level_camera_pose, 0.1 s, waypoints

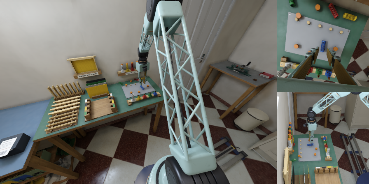R 48 615 877, 2 100 0, 88 -2 48, 38. Camera 710, 0 66 75, 100 0 0
R512654469502600500588498548038

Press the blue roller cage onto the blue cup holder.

R512661470500600500589500546038
